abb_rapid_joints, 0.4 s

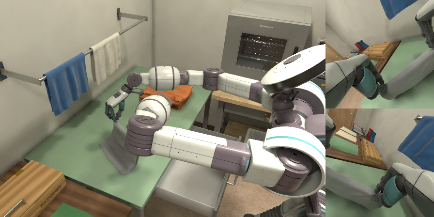R joints 102 30 -77 63 101 -50 -35, 947 -85 983, 9 13 -99, 54 83 16, 0, tips 20 40 153, 31 59 154, 7 60 154. L joints 123 18 -112 99 63 -103 136, 743 35 980, 8 13 -99, -57 -81 -15, 0, tips 21 -40 153, 29 -61 154, 6 -58 153. Torso joints 469. Base. Camera 171 953 1938, 34 -75 -57, -91 -42 1
T_ROB_R: MoveAbsJ [101.6,29.9,-77.1,62.5,101.1,-50.0,-34.6], vmax, fine, tool0;
T_ROB_R: g_MoveTo 0.0;
T_ROB_R: Set_thumb [20.2,39.9,153.3];
T_ROB_R: Set_index [31.4,58.8,153.7];
T_ROB_R: Set_middle [7.2,59.7,153.9];
T_ROB_L: MoveAbsJ [122.6,18.0,-111.5,99.3,63.2,-103.4,135.6], vmax, fine, tool0;
T_ROB_L: g_MoveTo 0.0;
T_ROB_L: Set_thumb [20.6,-40.3,152.9];
T_ROB_L: Set_index [28.8,-60.6,154.2];
T_ROB_L: Set_middle [5.8,-58.2,152.9];
Set_torso [469.3];
Set_base [0.0,0.0,0.0];

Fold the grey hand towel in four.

T_ROB_R: MoveAbsJ [96.6,36.3,-75.6,68.3,101.6,-47.3,-37.5], vmax, fine, tool0;
T_ROB_R: Set_thumb [24.5,72.7,141.2];
T_ROB_R: Set_index [27.9,40.5,145.4];
T_ROB_R: Set_middle [6.5,51.2,149.3];
T_ROB_L: MoveAbsJ [118.4,12.1,-112.0,98.2,62.4,-105.8,141.4], vmax, fine, tool0;
T_ROB_L: Set_thumb [24.5,-71.4,141.1];
T_ROB_L: Set_index [28.6,-40.9,144.8];
T_ROB_L: Set_middle [6.6,-51.2,149.3];
Set_base [-0.2,0.0,0.0];
